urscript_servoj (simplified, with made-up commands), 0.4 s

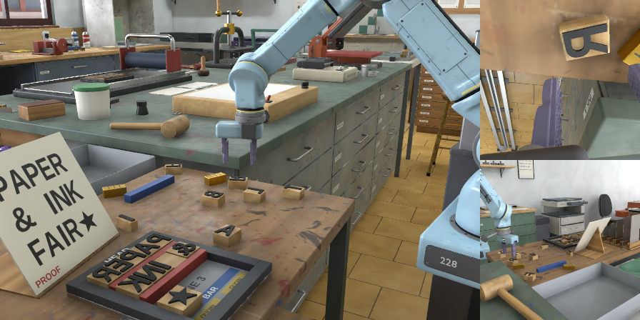R joints 84 37 18 99 -28 55 -104, 225 -496 65, 0 1 -100, 50 -87 -1, 53. Torso joints 490. Base. Camera 1044 132 388, -74 -60 -30, -63 78 0
servoj([1.4667, 0.6427, 0.3110, 1.7305, -0.4957, 0.9546, -1.8175])
rq_move(68)
set_torso([0.490])
set_base([0.000, 0.000, 0.0000])

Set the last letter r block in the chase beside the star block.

servoj([1.4612, 0.6645, 0.3288, 1.7383, -0.5161, 0.9271, -1.7774])
rq_move(78)
